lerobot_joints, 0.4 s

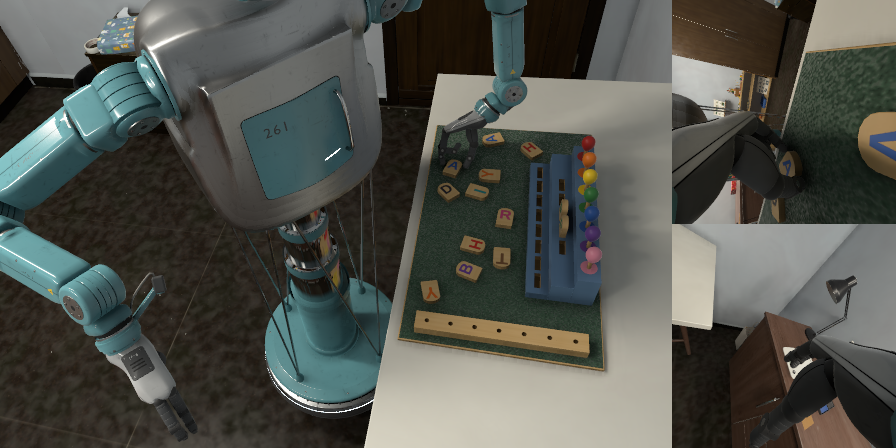R joints -31 69 19 126 48 -57 34, 367 -406 237, 0 0 -100, 100 0 0, 96, tips 15 -12 123, 21 106 124, 4 106 125. L joints -13 80 -61 84 -31 50 -29, 72 411 24, 35 -42 -84, 77 64 0, 28, tips 15 -18 124, 15 -77 126, 7 -44 75. Torso joints 465. Camera 861 -284 1086, -58 25 -77, 52 84 -12
{"right_j1.pos": -30.6, "right_j2.pos": 69.5, "right_j3.pos": 19.5, "right_j4.pos": 126.5, "right_j5.pos": 48.0, "right_j6.pos": -56.5, "right_j7.pos": 33.6, "right_grip.pos": 100, "right_thumb_x.pos": 15.0, "right_thumb_y.pos": -12.0, "right_thumb_z.pos": 123.1, "right_index_x.pos": 21.2, "right_index_y.pos": 105.6, "right_index_z.pos": 124.3, "right_middle_x.pos": 4.0, "right_middle_y.pos": 106.3, "right_middle_z.pos": 125.3, "left_j1.pos": -13.0, "left_j2.pos": 80.2, "left_j3.pos": -60.9, "left_j4.pos": 83.8, "left_j5.pos": -30.7, "left_j6.pos": 50.5, "left_j7.pos": -29.1, "left_grip.pos": 29, "left_thumb_x.pos": 15.1, "left_thumb_y.pos": -17.7, "left_thumb_z.pos": 124.4, "left_index_x.pos": 14.9, "left_index_y.pos": -76.7, "left_index_z.pos": 125.7, "left_middle_x.pos": 6.5, "left_middle_y.pos": -43.8, "left_middle_z.pos": 74.5, "t1.pos": 464.7}

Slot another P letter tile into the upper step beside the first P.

{"right_j1.pos": -30.6, "right_j2.pos": 69.5, "right_j3.pos": 19.4, "right_j4.pos": 126.5, "right_j5.pos": 48.0, "right_j6.pos": -56.5, "right_j7.pos": 33.6, "right_grip.pos": 100, "right_thumb_x.pos": 15.0, "right_thumb_y.pos": -12.0, "right_thumb_z.pos": 123.1, "right_index_x.pos": 21.2, "right_index_y.pos": 105.6, "right_index_z.pos": 124.3, "right_middle_x.pos": 4.0, "right_middle_y.pos": 106.3, "right_middle_z.pos": 125.3, "left_j1.pos": -12.9, "left_j2.pos": 80.0, "left_j3.pos": -60.9, "left_j4.pos": 83.6, "left_j5.pos": -30.9, "left_j6.pos": 50.5, "left_j7.pos": -29.0, "left_grip.pos": 20, "left_thumb_x.pos": 15.2, "left_thumb_y.pos": -23.7, "left_thumb_z.pos": 124.4, "left_index_x.pos": 14.9, "left_index_y.pos": -70.7, "left_index_z.pos": 125.7, "left_middle_x.pos": 6.5, "left_middle_y.pos": -43.8, "left_middle_z.pos": 74.6, "t1.pos": 464.7}
